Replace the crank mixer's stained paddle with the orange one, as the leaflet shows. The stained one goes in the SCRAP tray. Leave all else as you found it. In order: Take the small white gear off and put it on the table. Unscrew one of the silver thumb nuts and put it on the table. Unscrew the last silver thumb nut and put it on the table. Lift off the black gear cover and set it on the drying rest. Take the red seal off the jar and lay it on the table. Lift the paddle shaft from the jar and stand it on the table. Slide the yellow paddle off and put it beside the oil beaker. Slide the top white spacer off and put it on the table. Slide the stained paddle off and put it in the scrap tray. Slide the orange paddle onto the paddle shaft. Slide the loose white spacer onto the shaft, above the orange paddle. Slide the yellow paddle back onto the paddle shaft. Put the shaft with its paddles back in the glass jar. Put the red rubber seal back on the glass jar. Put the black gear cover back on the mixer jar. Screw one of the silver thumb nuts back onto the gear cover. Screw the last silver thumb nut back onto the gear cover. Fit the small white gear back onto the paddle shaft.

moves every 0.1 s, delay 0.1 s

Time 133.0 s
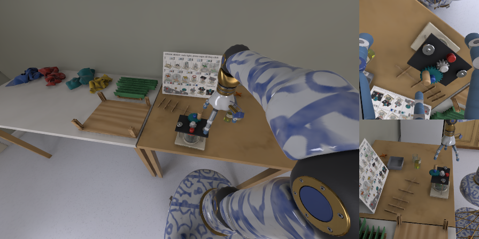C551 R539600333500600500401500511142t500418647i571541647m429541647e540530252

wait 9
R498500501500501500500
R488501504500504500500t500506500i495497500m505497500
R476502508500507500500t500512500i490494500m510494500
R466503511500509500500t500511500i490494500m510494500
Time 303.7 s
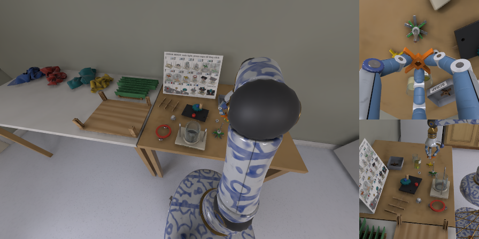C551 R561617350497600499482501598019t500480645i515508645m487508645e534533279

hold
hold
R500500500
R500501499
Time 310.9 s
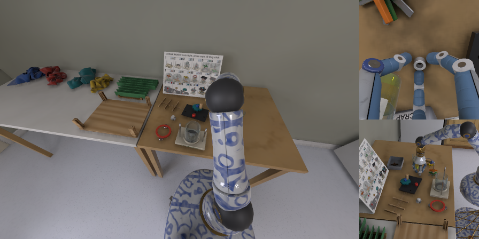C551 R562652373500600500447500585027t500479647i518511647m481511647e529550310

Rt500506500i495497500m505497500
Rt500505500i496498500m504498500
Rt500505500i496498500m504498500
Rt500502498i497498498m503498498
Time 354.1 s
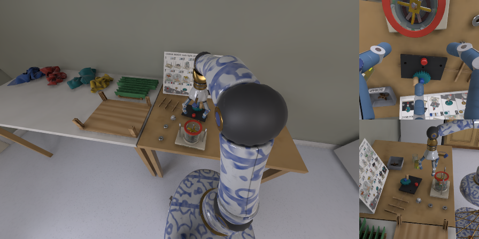C551 R523615363500600499433500574094t500445647i547527647m453528647e525536284

R513513555502503500500t500504500i493496500m506496500
R513515554502503500500t500499500i500499500m500499500
R512519552502503500500t500504500i496497500m505497500
R510525541502504500500t500501500i503502500m498502500
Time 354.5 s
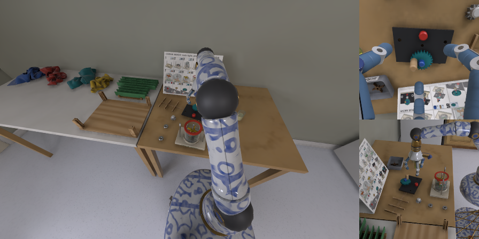C551 R529621388500600500437500578087t500446647i544525647m456525647e522553310

R507529529502503500500t500501500
R504520515502502500500i503502500m497502500
hold
hold
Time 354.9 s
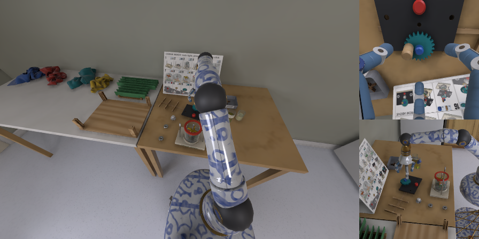C551 R531630399501600501440499580089t500447647i545526647m455526647e523560317

hold
R500515500t500503500i498499500m502499500e494504501
R500529500500499500500i497498500m503498500
R500533501t500508499i490494499m510494499
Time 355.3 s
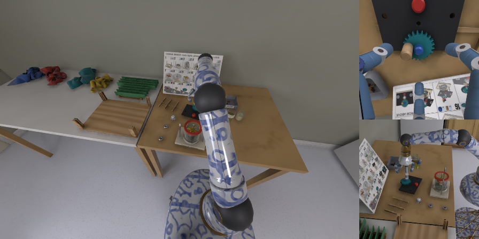C551 R531634399501600502440499580088t500448647i545526647m455526647e521561318

R500530500t500502500i498498500m502498500
R500523499t500507499i492495499m508495499
R500514500t500498500i503502500m497502500
R500507500
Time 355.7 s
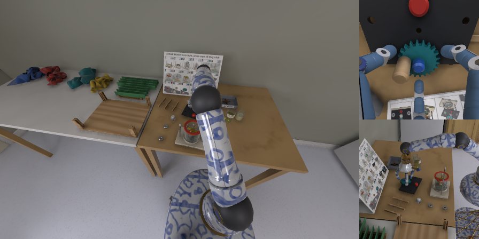C551 R531646399501600502439499579073t500454646i538522646m462522646e520563320

hold
hold
Rt500503500i498499500m503498500
Rt500505500i496498500m504497500
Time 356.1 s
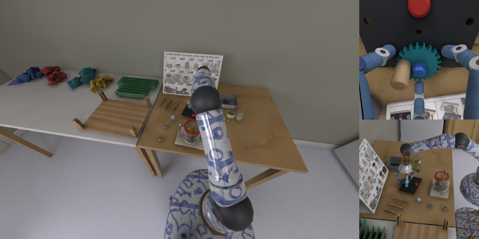C551 R531647399500600502439499579079t500452646i540523646m458524646e520563320

hold
Rt500505500i496498500m504498500
Rt500504500i496498500m504498500
Rt500504500m504498500
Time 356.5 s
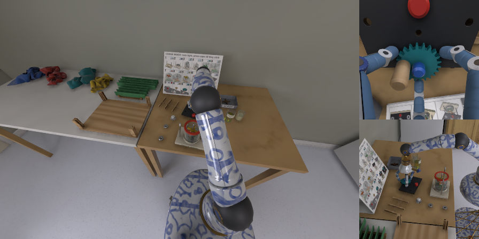C551 R531647399501600502439499579070t500457646i537522646m463521646e520563320

Rt500504500i496498500m504498500
Rt500503500i496498500
Rt500509498i488493497m512493497
Rt500515497i480488495m520489494
Rt500517496i478487493m522488493
R500500500
Rt500515496m520492494
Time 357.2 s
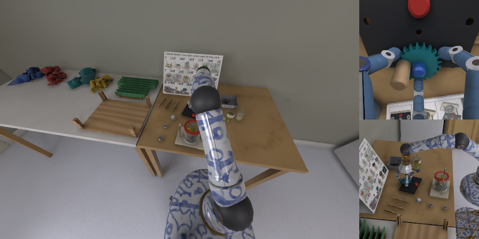C551 R531647399501600502439499579063t500461646i536521646m466517646e520563320

hold
Rm520493494
R500498501497500501500
R500495501494500502500
R501493501
R500490500499500501500
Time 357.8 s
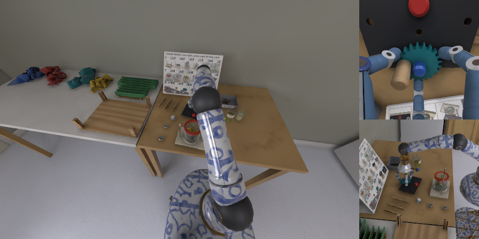C551 R531645399499600496439502579063t500461646i536521646m467518646e522566322

R500487500
R501487500i479487493m520494494
R501490499
hold
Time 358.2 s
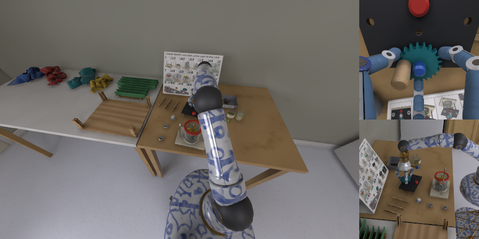C551 R531641399499600497439502579063t500461646i536520646m467518646e523564322

hold
hold
R499483496499499500500
R497466489499497500500
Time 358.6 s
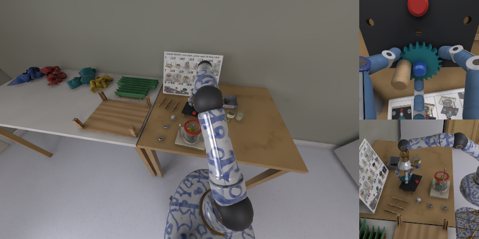C551 R531638398499600496439502579063t500461646i537520646m467518646e523564321

R495459477499497500500
R493461467499497500500i478488493m520494494
R491466460499497500500
R490470456499497500500e496467458
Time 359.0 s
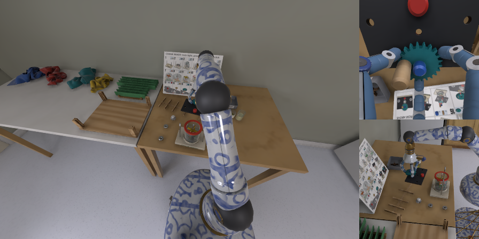C551 R528622386499600496435502576063t500461646i537520646m468519646e522550308

R489472454499497500500e499470456
R489473453498496500500e505472455
R490475452498496500500e510475455
R490479453498497500500
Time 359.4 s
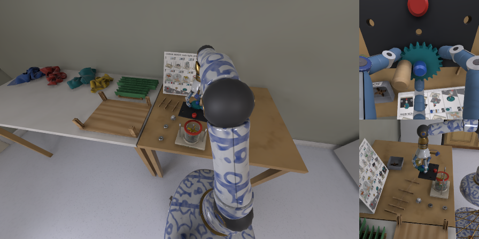C551 R524612366498600496431502573063t500462646i537520646m468519646e524538288

R491492459498497500500
R493505468498497500500i477489493m520494494
R496507482
hold
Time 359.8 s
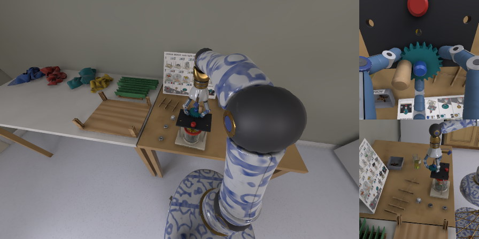C551 R521611353498600495429502570063t500462646i537521646m468519646e529533277

hold
hold
R501502499
R501504498500501501500t501512497m519494495
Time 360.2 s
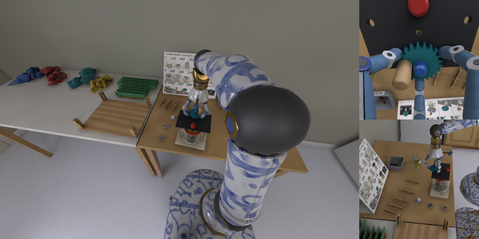C551 R521612352499600494429503570063t500462646i537521646m468519646e529533277

R501504499
R500504499
R500504500
R500503500
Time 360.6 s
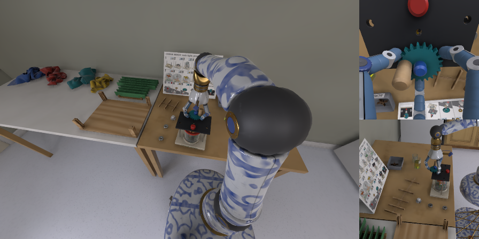C551 R521614352498600495429502571063t500462646i537521646m468520646e530533276

hold
hold
hold
R500504500500501500500
R500509500
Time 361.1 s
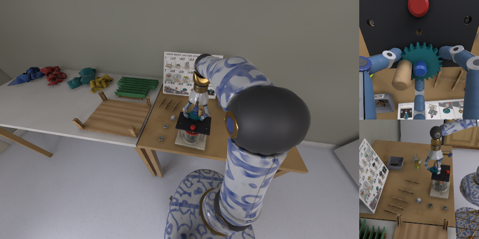C551 R521615352498600495430502571063t500462646i537521646m468520646e529533277

R500511500
R500511499
R500507499
Rt501512497i476489493m518495495
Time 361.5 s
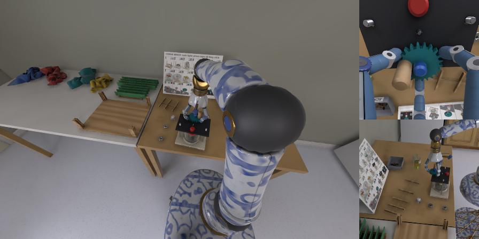C551 R521619352498600495430502571063t500462646i537521646m468520646e529534278

hold
hold
R500500501
R500501500t501509498i482491496m514496497
R500501500t500503499i494497499m505499499
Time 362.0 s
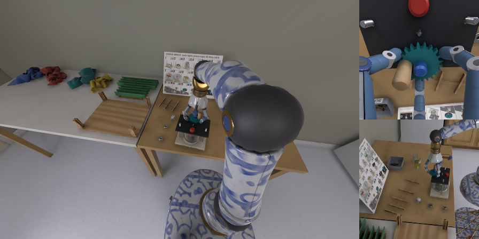C551 R521620352498600495430502571063t500462646i537522646m468520646e529534278

Rt500499500i501500500m499500500
Rt500498500i501500500m499500500
Rt500498500i501501500m499501500
Rt500498500i501501500m499501500
Rt500494500i504503500m494504500
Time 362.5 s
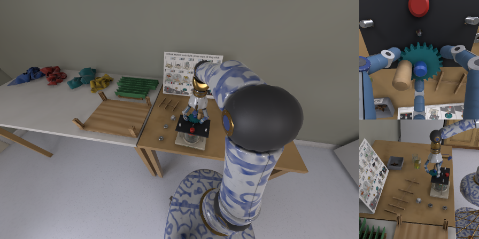C551 R521620352498600495430502571068t500460646i539523646m465521646e528534278

Rt500488500i510506500m487507500
Ri508504500m489506500
Ri504502500m493503500
Rt500497501
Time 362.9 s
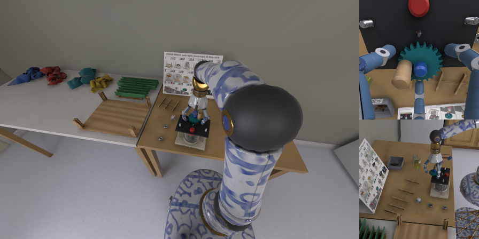C551 R521620352498600495430502571089t500449646i547527646m455527646e528534278

Ri499499500
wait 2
R500498500
R499488500
R495479498t500502499i497499500m503498500
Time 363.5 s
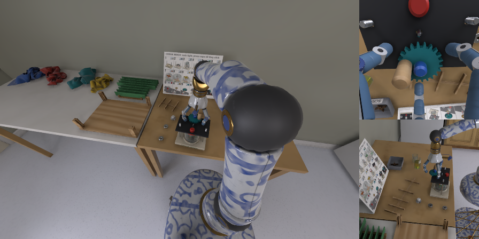C551 R521619352498600495430502571090t500447647i546527646m454526646e529533277

R478480493501499499500t500508499i492496500m508496500
R459487490501498499500t500512500i489494500m511494500
R447494493t500512500i490494500m511494500
R445499501501498500500t500512500i490494500m510494500
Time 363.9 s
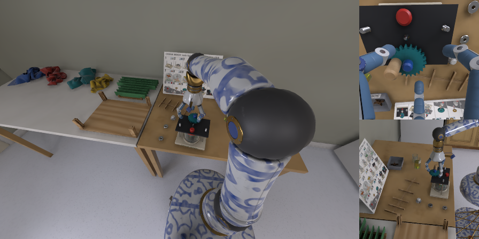C551 R509612349499600496429502570073t500456646i538522646m462522646e527533275

R446504511501498500500t500512500i490494500m510494500
R449509519501498500500t500502500i497498500m503498500e466516521
R457521524501498501500t500507498i490494497m510494497e465519524
R466533524501498501500t500503500i497498500m503499500
